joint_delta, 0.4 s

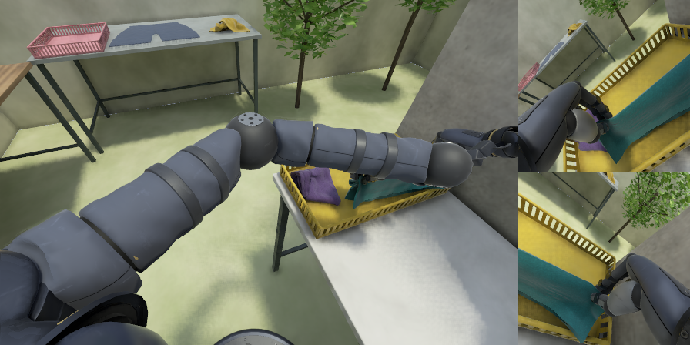R joints 90 45 -98 68 107 -39 -20, 708 -259 102, 12 9 -99, 81 56 15, 1, tips 22 36 124, 22 53 127, 7 50 125, -13 47 122, -28 49 109. L joints 85 -10 -91 70 42 -105 108, 581 -95 102, 12 9 -99, -83 -53 -15, 2, tips 7 -38 124, 22 -53 125, 5 -58 127, -13 -51 123, -28 -49 110. Torso joints 621. Base. Camera 124 28 532, 63 25 -74, 36 -93 0

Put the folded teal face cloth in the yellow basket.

R413383580328590533324499t498537481i497474487m498490494r500500500l500500500 L475514452443444543506498t513463481i498519490m500515493r502507497l500499500 T502
